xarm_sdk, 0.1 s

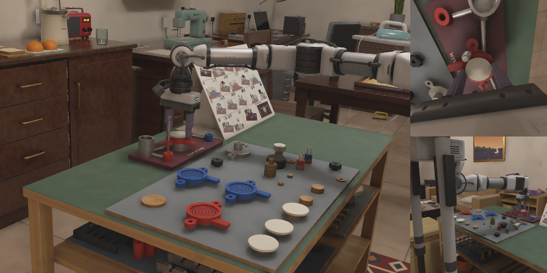R 906 77 67, 0 0 -100, 100 0 0, 57. Base. Camera 153 1233 497, 47 -83 -31, -86 -51 6
arm.set_servo_cartesian([905.7, 76.6, 67.1, -179.8, 0.1, 89.8])
arm.set_gripper_position(441)
base.move(0.0, 0.0, 0.0)

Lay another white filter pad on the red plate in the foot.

arm.set_servo_cartesian([905.6, 75.9, 64.8, -179.9, 0.1, 89.8])
arm.set_gripper_position(526)
